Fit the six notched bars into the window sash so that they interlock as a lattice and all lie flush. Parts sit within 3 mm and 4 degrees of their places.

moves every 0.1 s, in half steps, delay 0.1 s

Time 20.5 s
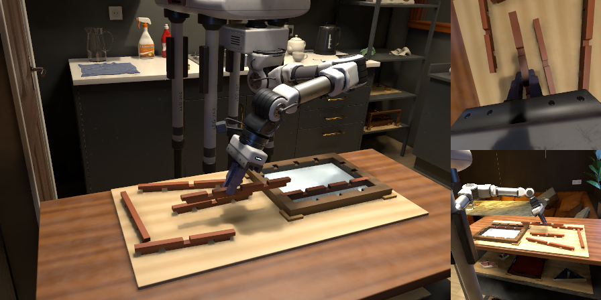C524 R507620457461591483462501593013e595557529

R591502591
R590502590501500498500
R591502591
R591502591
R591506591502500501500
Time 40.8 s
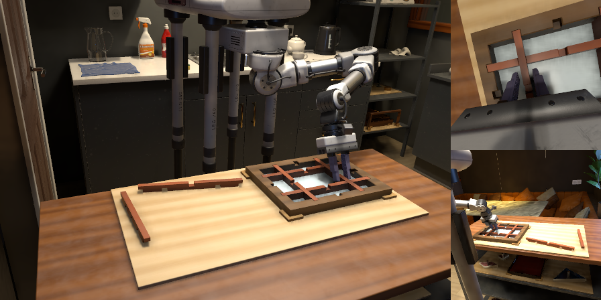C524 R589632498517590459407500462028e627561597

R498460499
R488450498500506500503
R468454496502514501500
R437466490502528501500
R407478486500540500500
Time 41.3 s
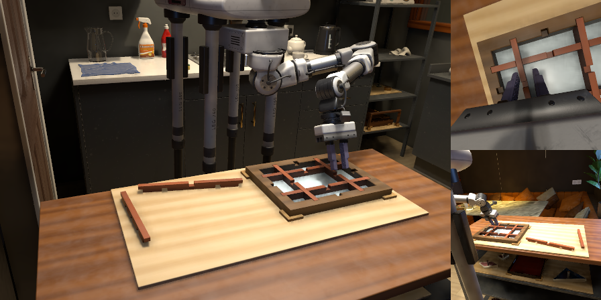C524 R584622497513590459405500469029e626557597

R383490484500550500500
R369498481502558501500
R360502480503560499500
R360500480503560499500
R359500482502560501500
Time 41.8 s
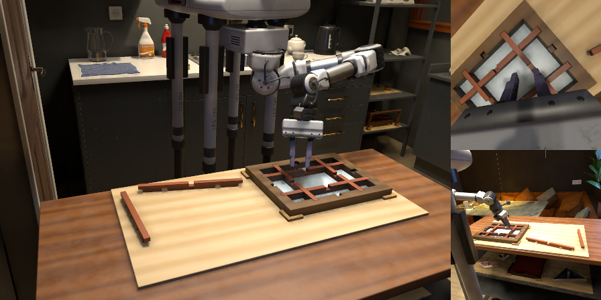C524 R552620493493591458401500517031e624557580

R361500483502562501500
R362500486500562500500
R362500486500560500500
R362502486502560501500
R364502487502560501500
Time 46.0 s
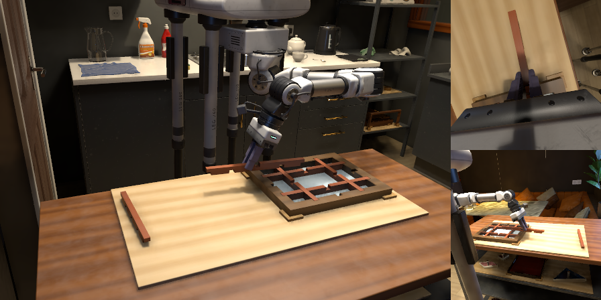C524 R522620490461591488470500595013e617570552

R638512514500490500500
R628516513501490498500
R610516512501492498500
R578514508
R548510504500498500500
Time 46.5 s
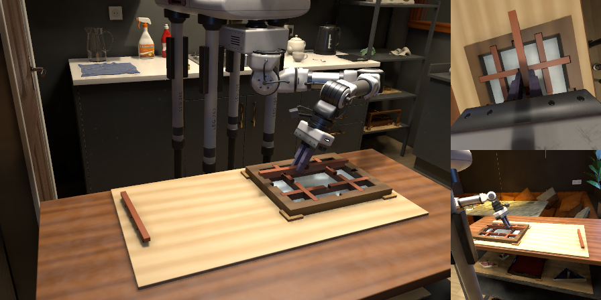C524 R556623493462591485463500593013e627576578

R522504501500498500500
hold
hold
hold
hold
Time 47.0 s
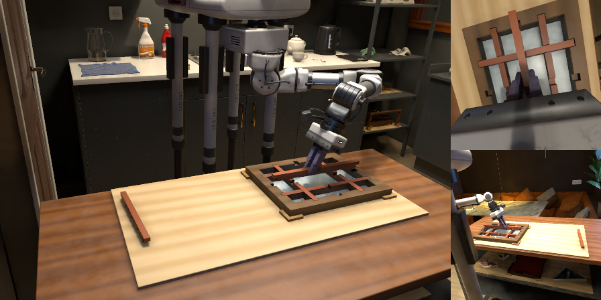C524 R562624494462591484462500592013e628578582

hold
R498500499
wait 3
R499506502501500498500
R499514502
R500520500
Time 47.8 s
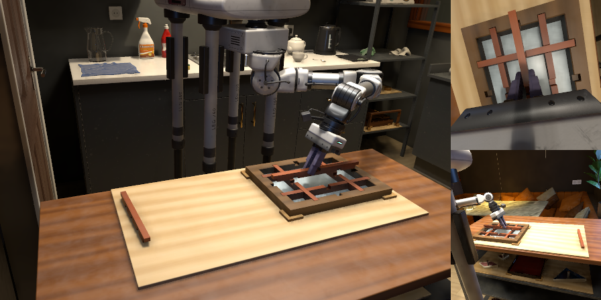C524 R562625494463591485462500592013e628578582

R500522500
R500524500
R500522500
R500526500
R498524499
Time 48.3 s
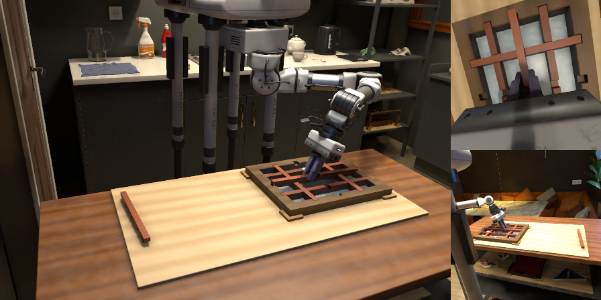C524 R562630494463591485462500592013e628580582

R500518500
R500510500
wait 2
R500504500500500500515
R500500500
hold
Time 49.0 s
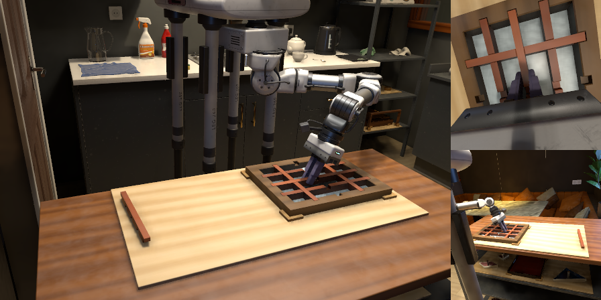C524 R562632494463592485462500592013e628581582

hold
hold
R500498500
hold
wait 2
R500480500
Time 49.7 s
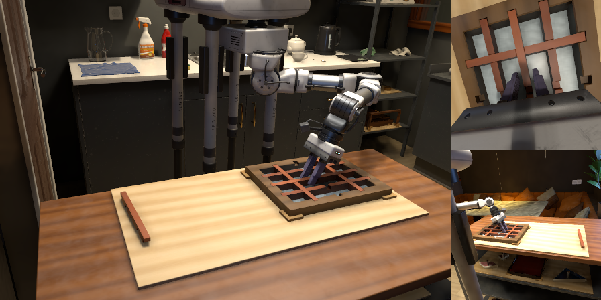C524 R562632494463592485462500592028e628581582

R496460498
R487450495500496500500
R473454487500490500500
R446466473500478500500
R420478459499466502500
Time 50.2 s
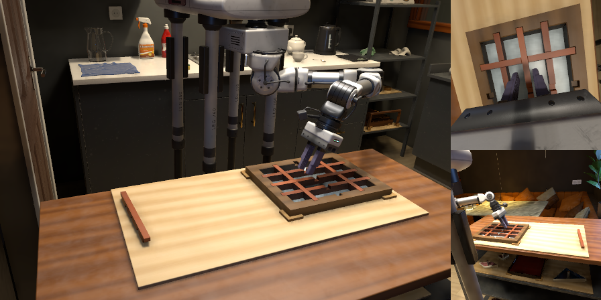C524 R558622492464592483457500590028e627576580

R399490447499458502500
R389496441499452502500e460456398
R383498438499450502500e447454389
R382500440497450501500e430458382
R382500440497450501500
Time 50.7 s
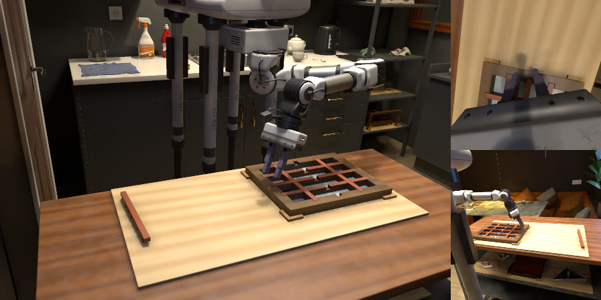C524 R531620477473591470425500566028e618564556

R382498440497450501500
R385498439497448501500
R384500441499448502500
R384500441499450502500
R386500442497450501500
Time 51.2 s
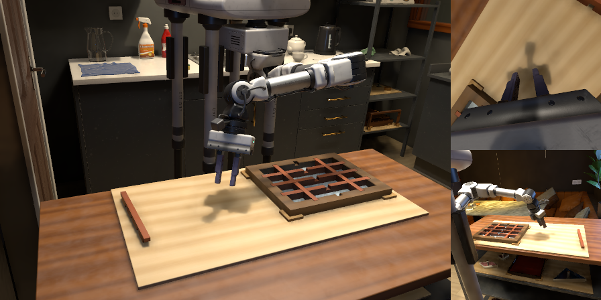C524 R500620462489591460403500526028e591555527

R386500442498450499500
R385502444498448499500
R385508444498448499500
R388516446497450501500
R397522451500456500500
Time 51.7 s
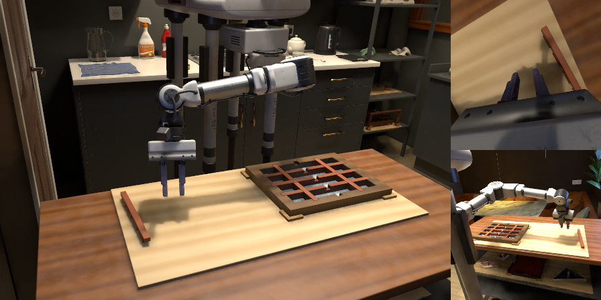C524 R472621449507590458401500484028e551557510

R414524457500462500500
R439520469498472499500
R465514481498482499500
R485508490
R496504495500498500500
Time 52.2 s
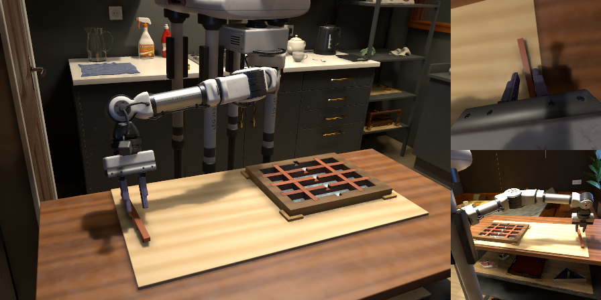C524 R452625439520590461411500455028e518565509

hold
hold
hold
R503514499498500499500
R503530499
R503538499498500499500
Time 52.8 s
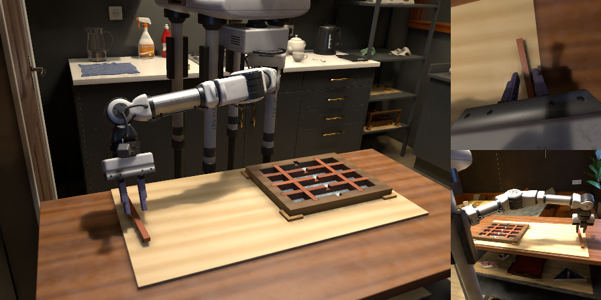C524 R452627439520590461411500455028e517566509

R501532498498500499472
R500522500
R500512500
R500504500
hold
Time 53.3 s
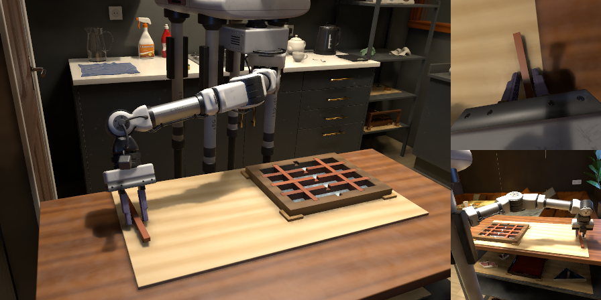C524 R452634439521589460411501455027e517570509

hold
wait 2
R500474500
R502448501
R512440507
R529450514
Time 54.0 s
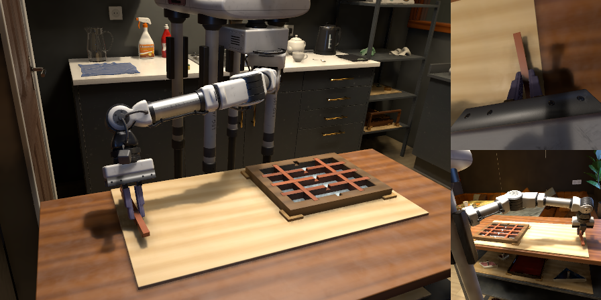C524 R452628439520589460411500455013e517567509

R557464525
R584476534500502500500
R608488543
R621496550502502501500
R628502554
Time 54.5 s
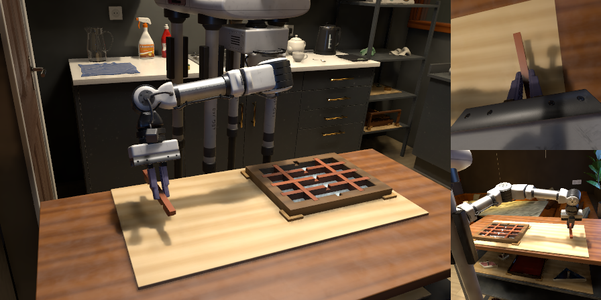C524 R469620446520589459410500456013e539557509

R628502554503502499500
R628502554
R628502554501502498500e629504548
R628500554e631518556
R628500554502502501500
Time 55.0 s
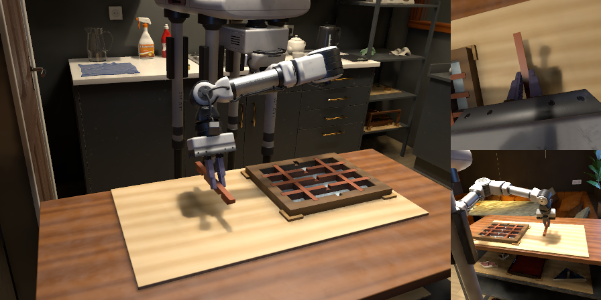C524 R502620460519589460409500458013e574552518

R628500554
R628502554500502500500
R628502554
R628502554501502498500
R628508554503502499500
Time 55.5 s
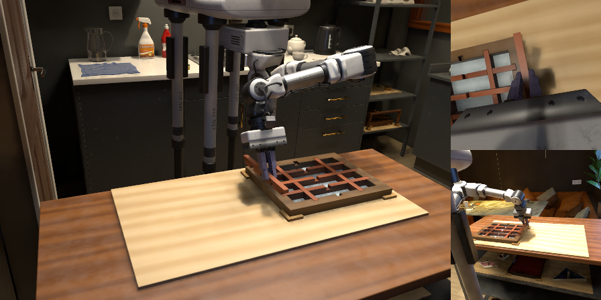C524 R536620474517590459409499460013e604552541

R624512552
R613516548500502500500
R598516542
R571514529
R543510517
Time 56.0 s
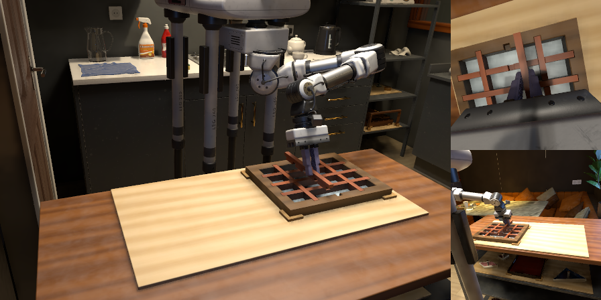C524 R567623487517590459408500462013e622555572

R519506508
hold
R500498500
hold
hold
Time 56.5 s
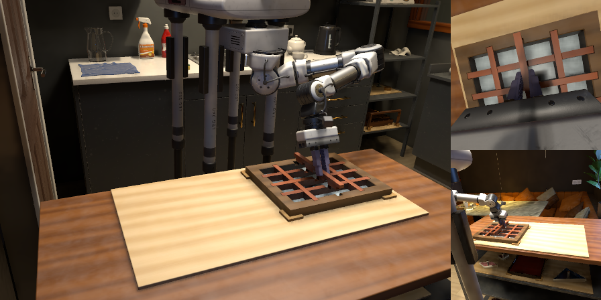C524 R572624490517590459408500461013e624557578

hold
R500508500
R501514498502502501500
R500520500
R500522500
R500522500
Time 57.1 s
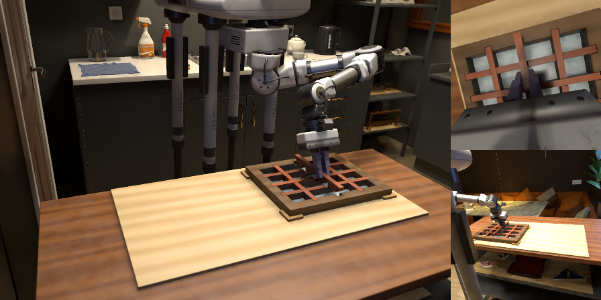C524 R573627489516590460407500462013e624558578

R500522500
R500524500
R500522500
R500514500
R502512501
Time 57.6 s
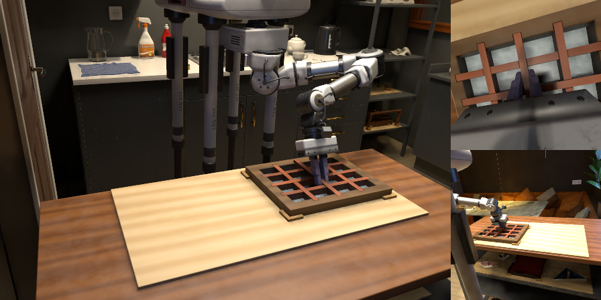C524 R572632489516590459407500462013e625561577

hold
hold
R500504500503500499515
R500500500
hold
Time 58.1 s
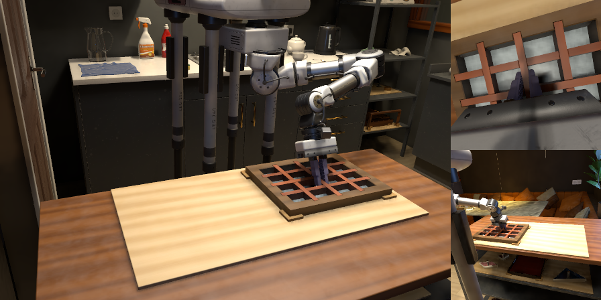C524 R572632489517590459407500462013e625561577

hold
hold
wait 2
R500482500
R502460501
R499428506
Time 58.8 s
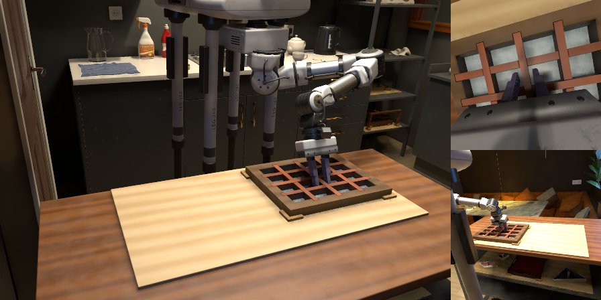C524 R572632489517590460407500462028e624560577

R493404517500500500540
R483392536500500500540e493456537
R478396552500500500540e499482538
R479418550500500500540e501492532
R485446535500500500540
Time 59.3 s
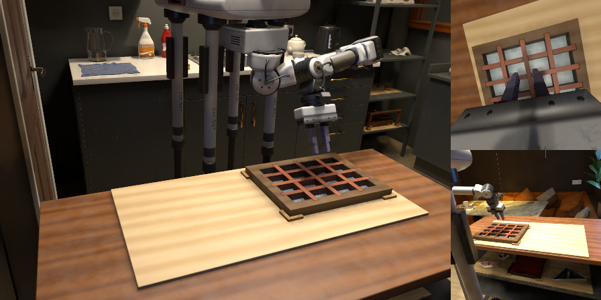C524 R570607496517590460407500462028e623551584

R492474519502500501531
hold
hold
hold
hold
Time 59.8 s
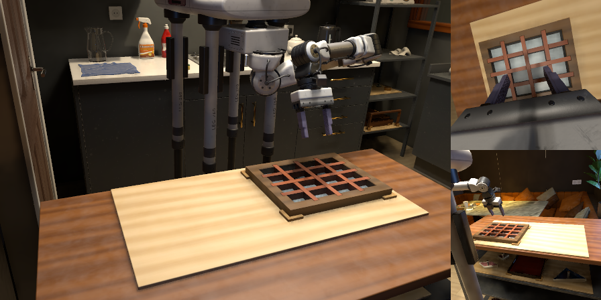C524 R568600501516590460407500462070e623549588

hold
hold
hold
hold
hold
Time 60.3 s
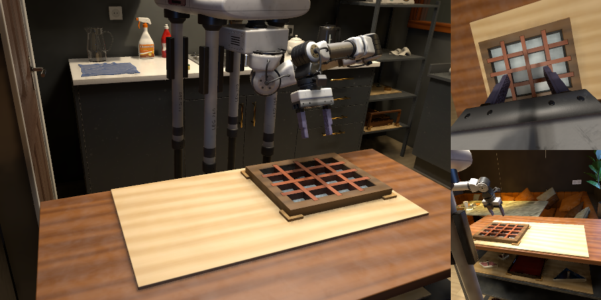C524 R568600501516590460407500462070e623549588

hold
hold
hold
hold
hold
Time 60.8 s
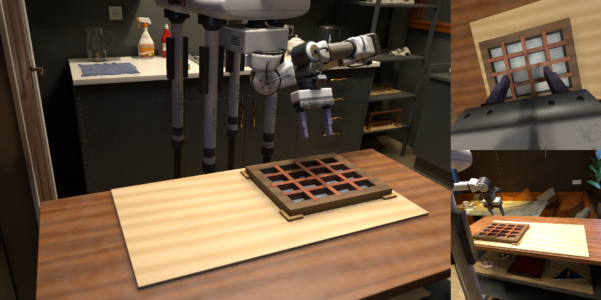C524 R568600501516590460407500462070e623549588

done
